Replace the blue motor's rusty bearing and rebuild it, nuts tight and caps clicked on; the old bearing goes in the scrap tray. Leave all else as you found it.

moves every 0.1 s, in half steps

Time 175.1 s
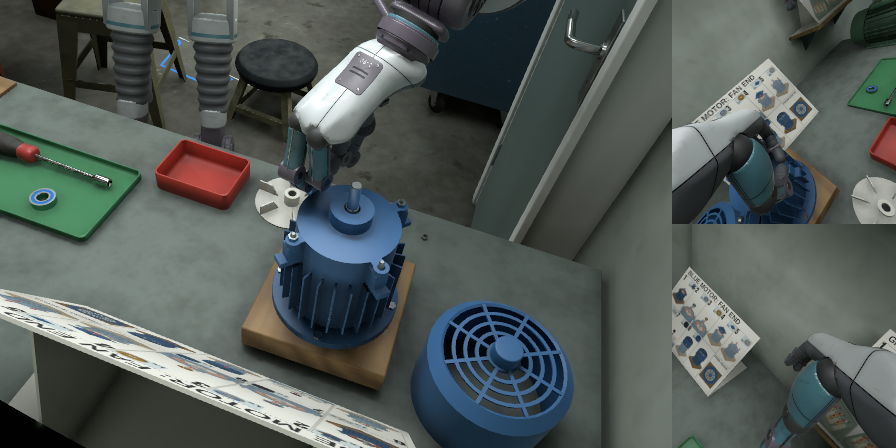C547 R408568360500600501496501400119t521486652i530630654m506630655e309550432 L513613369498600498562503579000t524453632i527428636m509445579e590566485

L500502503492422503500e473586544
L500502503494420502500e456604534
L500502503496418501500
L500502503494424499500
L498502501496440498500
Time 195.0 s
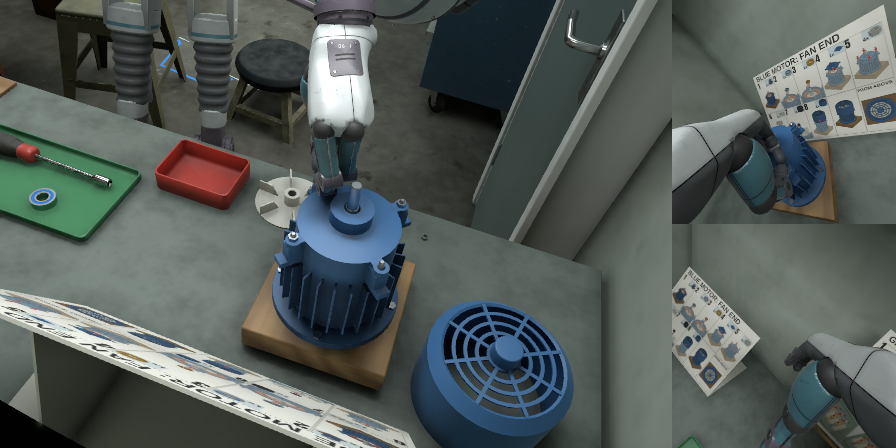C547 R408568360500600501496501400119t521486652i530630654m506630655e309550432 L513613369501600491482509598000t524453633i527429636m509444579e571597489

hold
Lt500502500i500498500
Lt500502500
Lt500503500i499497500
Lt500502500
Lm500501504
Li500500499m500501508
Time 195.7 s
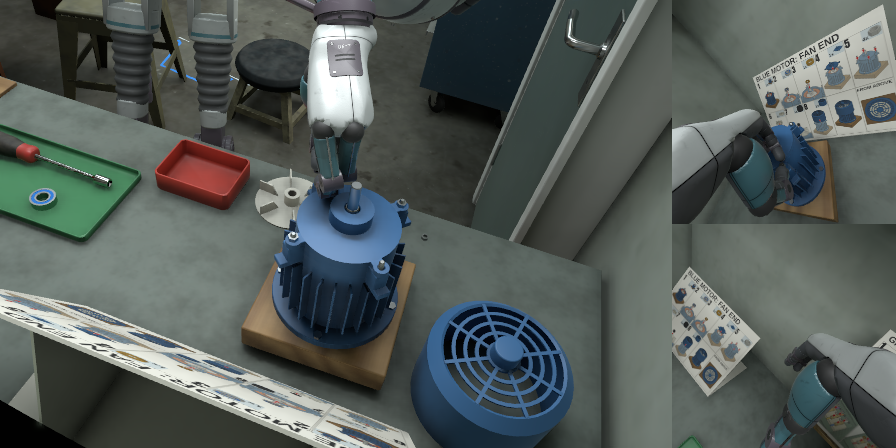C547 R408568360500600501496501400119t521486652i530630654m506630655e309550432 L513613369501600491482509598002t524457633i526425636m509445581e571597490

L500500500500502500500m500502509
L500500500500508500500m500500508
L502498499503526500500m500500506
L503496498503560500500
L503492498503584500500t500501500i500501500m500500502
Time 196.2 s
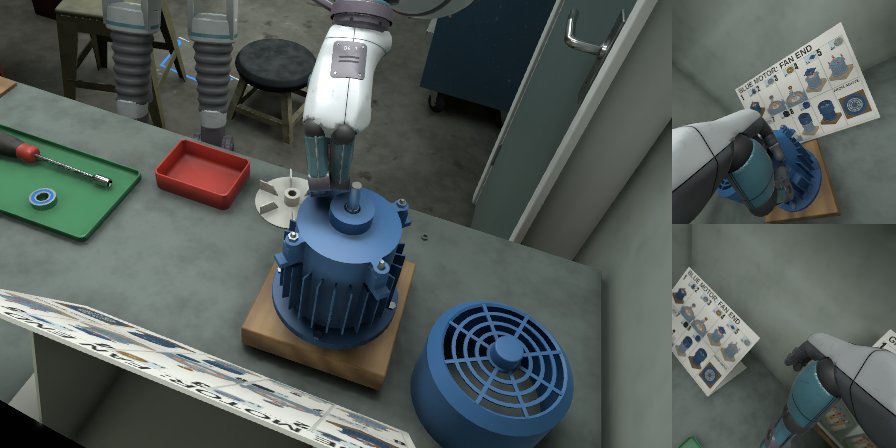C547 R408568360500600501496501400119t521486652i530630654m506630655e309550432 L513612369500600493514507599001t524457633i527425635m509446592e576592491

L504492499504588502500
L503494498506584501500m500500501
L501498494506584501500
L498500494507584500500
L499498496506584498500
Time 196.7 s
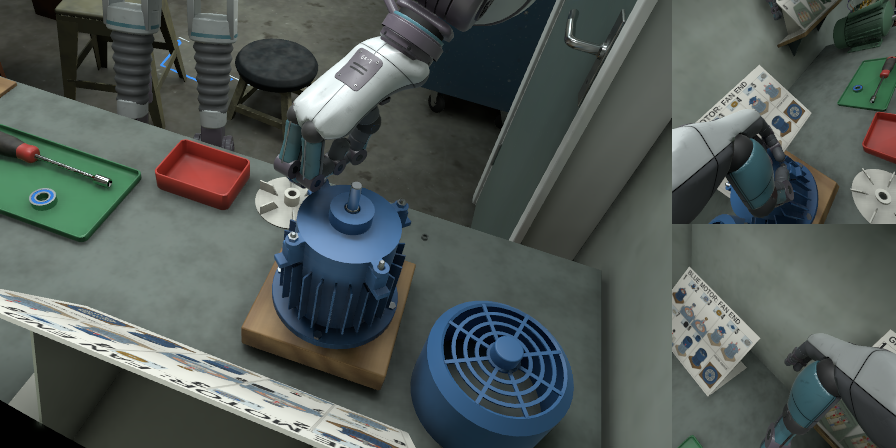C547 R408568360500600501496501400119t521486652i530630654m506630655e309550432 L513612369500600499580501560002t524458633i527426635m509446593e583578484

L499498498505590496500
L497498500504600495500
L496500498504602492500e457488403
L496502498504594492500
L496502498503578493500
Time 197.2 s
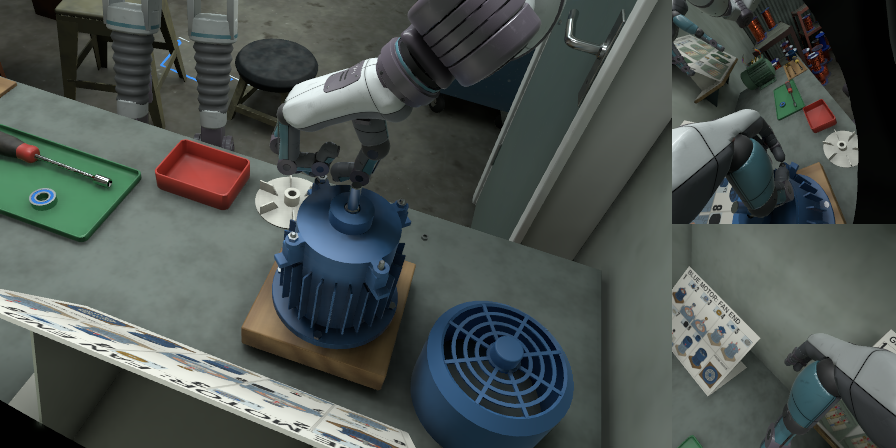C547 R408568360500600501496501400119t521486652i530630654m506630655e309550432 L513612368505600498597495477002t524458633i527426635m509446593e574576463

L497502500502558496500
L500502503500538497500
L500502503502518499500
hold
hold
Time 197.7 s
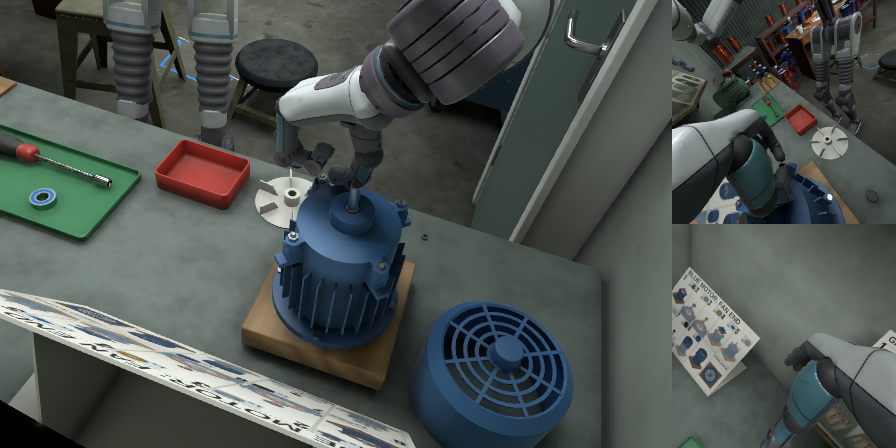C547 R408568360500600501496501400119t521486652i530630654m506630655e309550432 L513613369506600497589494455002t524458633i527426635m509446593e569575456

Lt500499500i500501500
Lt501496500i501505500
Lt501495500
Li500505500
Lt500497500i500500499
Lt500500499i500502499
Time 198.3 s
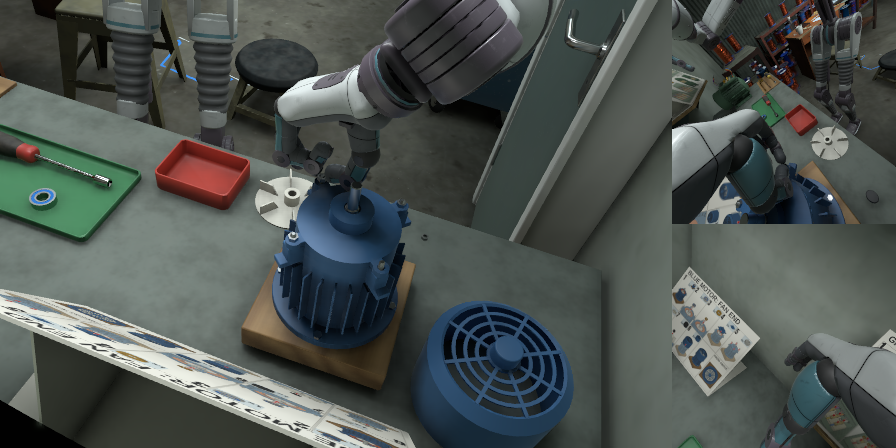C547 R408568360500600501496501400119t521486652i530630654m506630655e309550432 L513613369506600497589493455000t524454633i527429636m509446593e569575455

Lt500497498i501505497m500500498
Lt501495497i502509496m500501496
Lt501493496i502510495
Lm500500496
Lm500500496
L502500499500496500500m500500496
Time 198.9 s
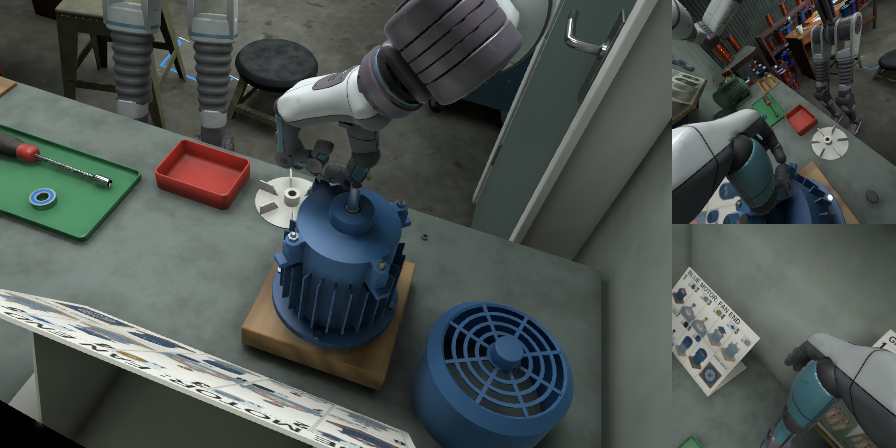C547 R408568360500600501496501400119t521486652i530630654m506630655e309550432 L513613369506600497589493455000t524454633i527429636m509446587e569575455

L502500499500486500500m500500496
L503502498501456502500e525498534
L503502498501420504500m500500496
L506502498499400506500
L507502500497394510500
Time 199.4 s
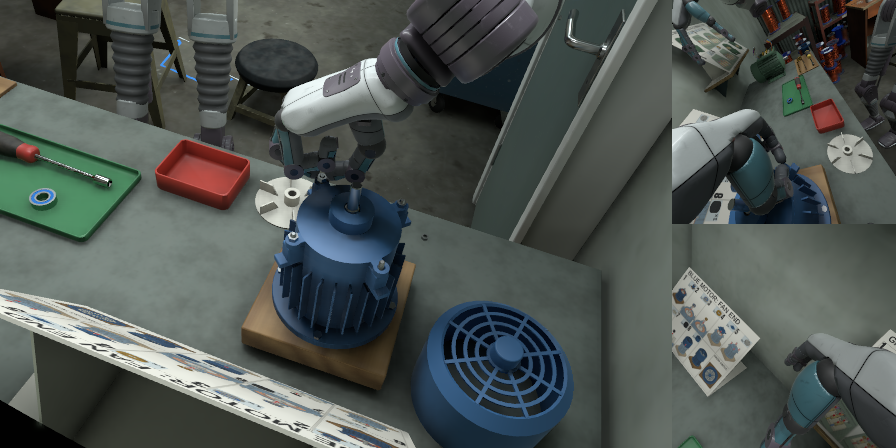C547 R408568360500600501496501400119t521486652i530630654m506630655e309550432 L513613369505600501600495506000t524454633i527429636m509446581e576576467

L507502500495398511500m500499498
L506502501494410509500
L504502502495416506500
L502502503494418505500t501493497m500498499e510524562
L502502503492416503500e474578556
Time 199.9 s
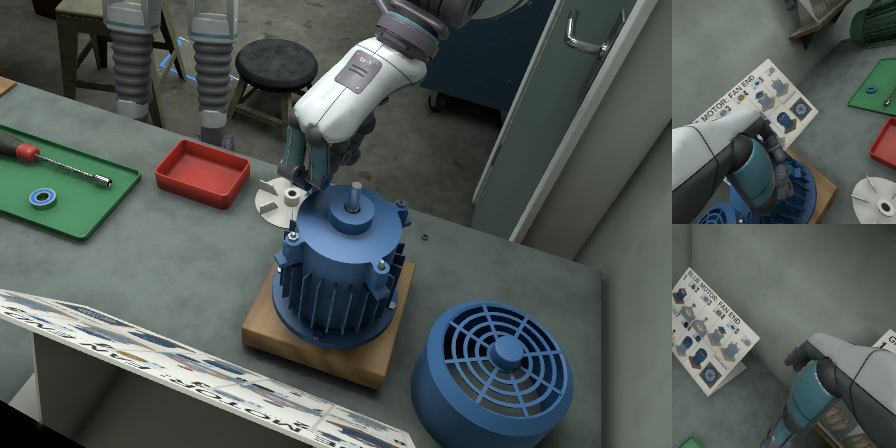C547 R408568360500600501496501400119t521486652i530630654m506630655e309550432 L513613369499600498562502579000t524454632i527429636m509445579e585576487

L502502503492416503500e459588542
L501502504494416502500
L500502503494418499500
L500502503496434498500
L500502503496454498500
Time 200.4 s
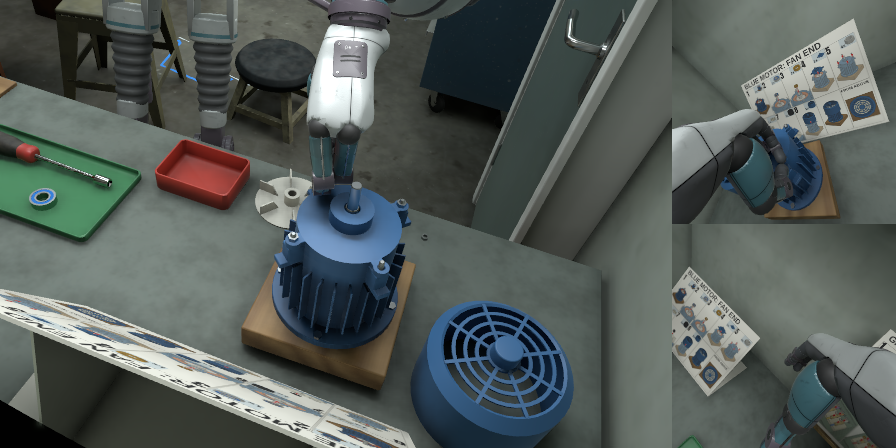C547 R408568360500600501496501400119t521486652i530630654m506630655e309550432 L513612369500600492493508599000t525454632i527429636m509444579e574595491

L500502503499474498500
hold
hold
Lt500495498i501508496
Lt500498499i500503498
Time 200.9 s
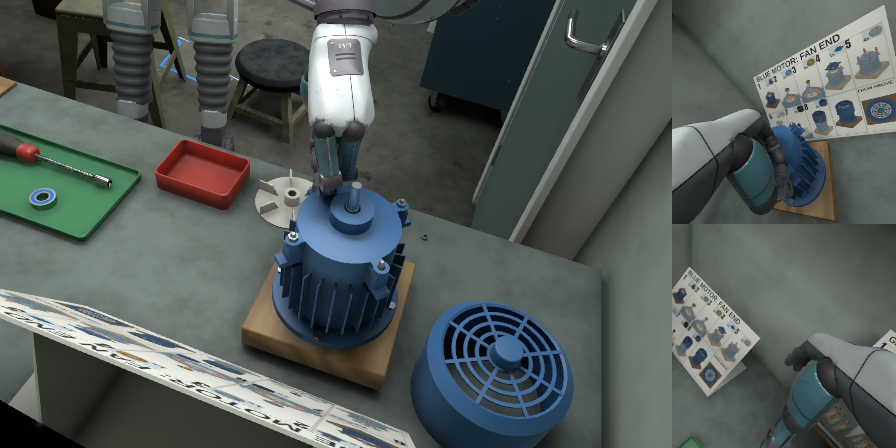C547 R408568360500600501496501400119t521486652i530630654m506630655e309550432 L513612369501600492482508598000t524454632i527429636m509444579e571598489

Lt500501500i500499500
hold
Lt500502500i500499500
Lt500502500i500499500
Lt500503500i500497500
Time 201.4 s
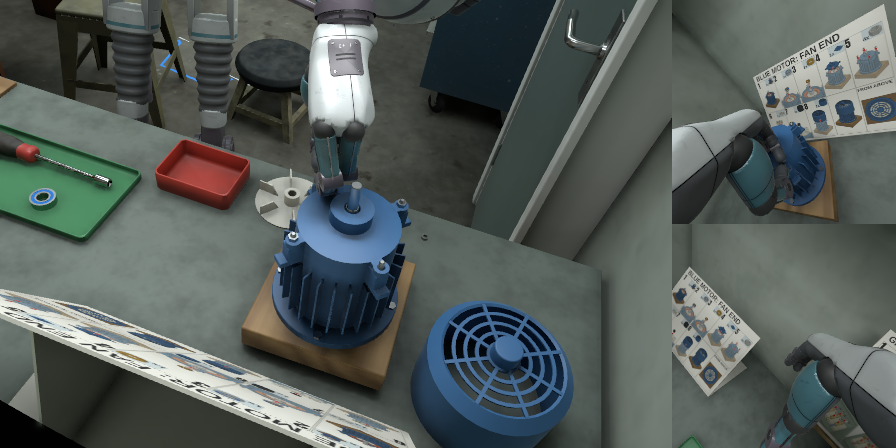C547 R408568360500600501496501400119t521486652i530630654m506630655e309550432 L513613369501600492482508598000t524455632i527427636m509444579e571598489

Lt500501500
L500502500500502500500m500500501
L500500500500506500500t500500501m500501506
L500500500500516500500i500500499m500500507
L502496499503546500500t500501500m500500507
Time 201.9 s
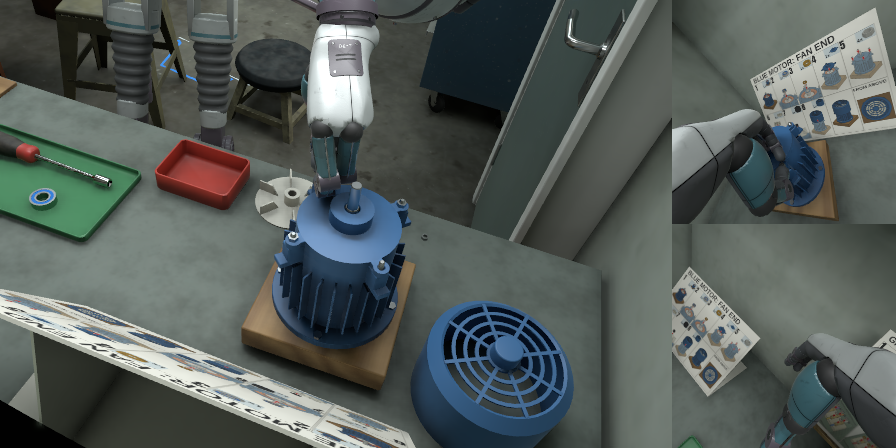C547 R408568360500600501496501400119t521486652i530630654m506630655e309550432 L513613369501600492488508599002t524457633i527425636m509445584e572596490

L503492498504578502500t500501500m500500507
L505490496504588502500m500501506
L502494496504586502500m500501505
L501498494506582501500i500501500
L501498494504582499500
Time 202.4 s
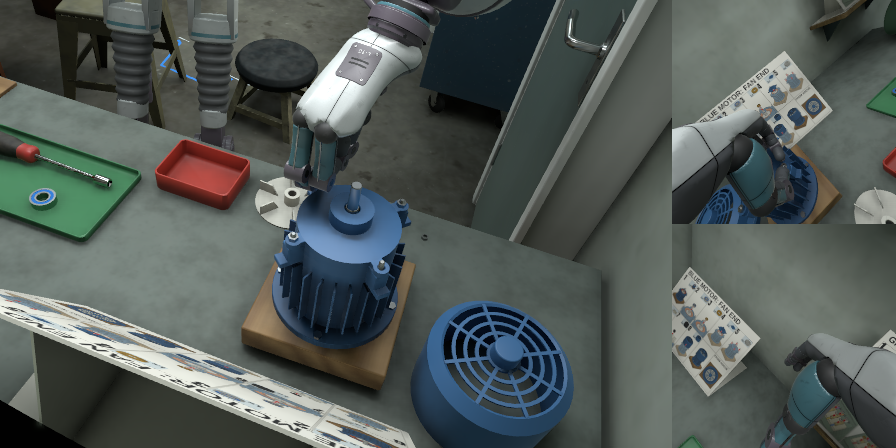C547 R408568360500600501496501400119t521486652i530630654m506630655e309550432 L513612369499600497559503581002t524458633i527425635m509445592e584579488

L499498496506584498500
L499498498506588498500
L496498498506596495500
L496500498504602492500
L496500498503598493500e459484409
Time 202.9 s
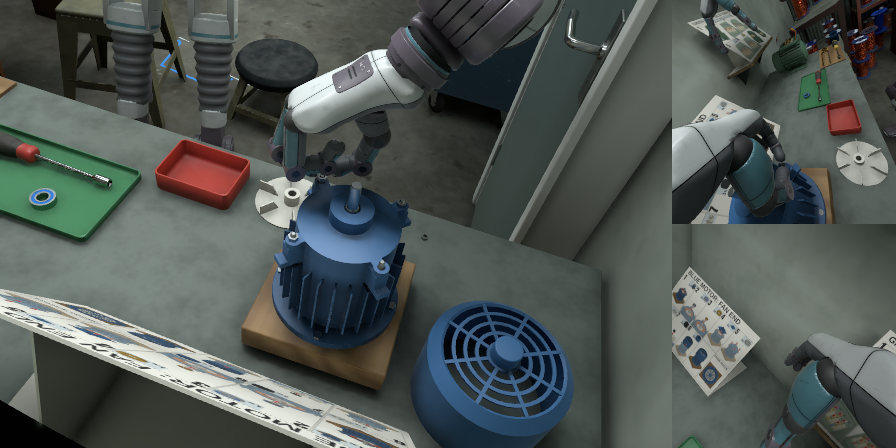C547 R408568360500600501496501400119t521486652i530630654m506630655e309550432 L513612369503600499600497508001t524458633i527426635m509445592e576578469

L496502501503586493500
L497502500501566494500
L498504501502546496500
L500502500503526498500
hold
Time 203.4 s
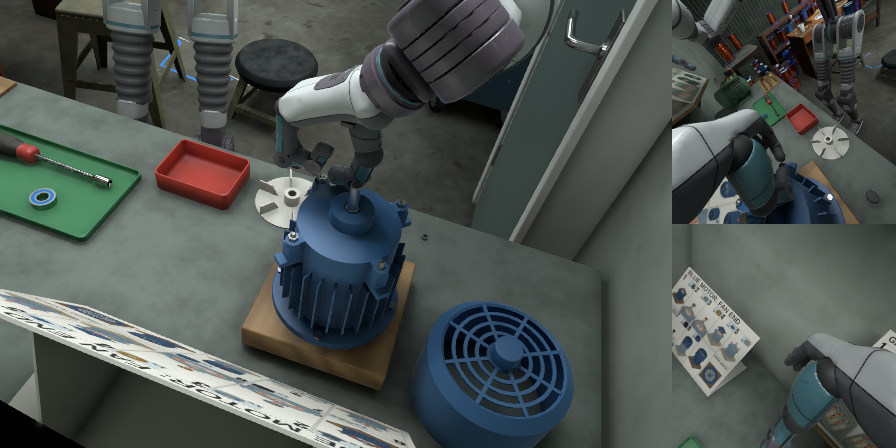C547 R408568360500600501496501400119t521486652i530630654m506630655e309550432 L513613368506600497589494456001t524458633i527426635m509445592e569575456

L500500500
hold
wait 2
Lt500497500i500503500
Lt500495500i500505500
hold
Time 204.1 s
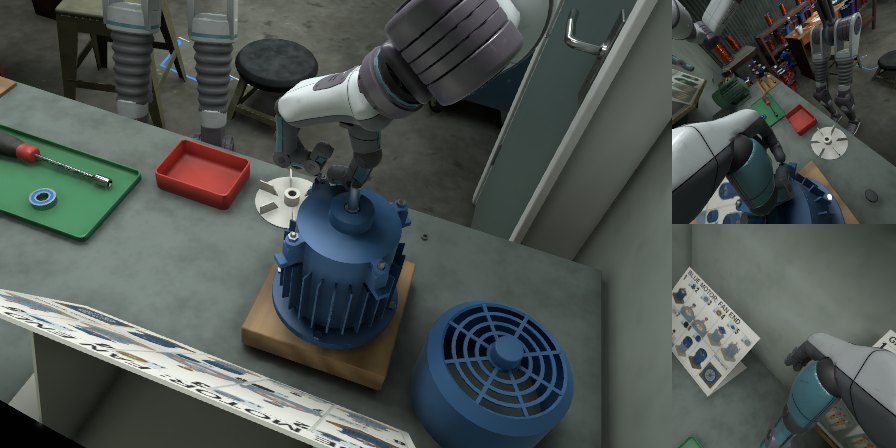C547 R408568360500600501496501400119t521486652i530630654m506630655e309550432 L513613369506600497589493455000t524455633i527428636m509445592e569575455

Lt500496500i500500499
Lt500501500i500501499
Lt501498498i501504498m500500499
Lt501496497i501508497m500501496
Lt501493497i502509496
Lm500500496
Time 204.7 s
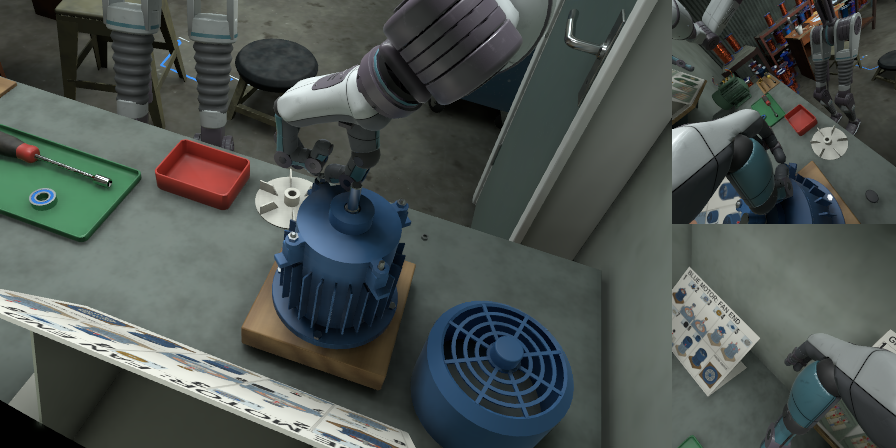C547 R408568360500600501496501400119t521486652i530630654m506630655e309550432 L513612369506600497589493455000t524454633i527429636m509446589e569575455

Lt501492496m500500496
Lm500500496
Lt501493496m500500496
L503502500500498500500m500500496
L503502500500490500500
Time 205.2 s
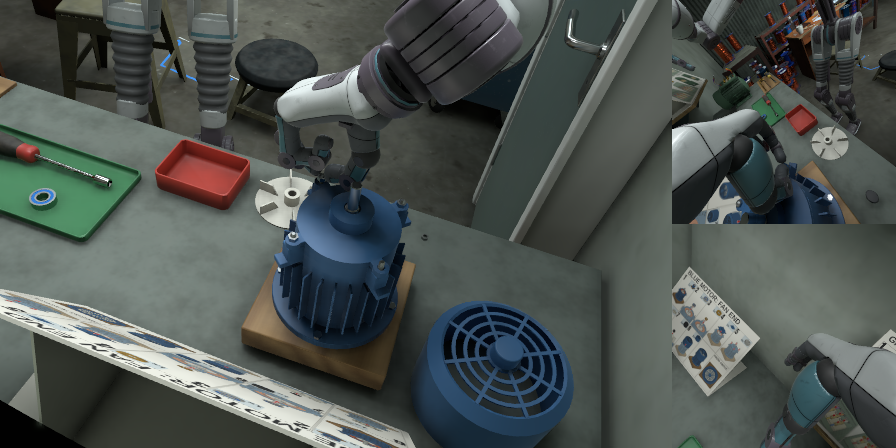C547 R408568360500600501496501400119t521486652i530630654m506630655e309550432 L513612369506600497590493457000t524454633i528429636m509446583e569575455

L503502500500470500500m500500496
L504502499500434503500
L504502499500406507500
L506502501499396508500i501509496m500498499e556498595
L506502501497396510500
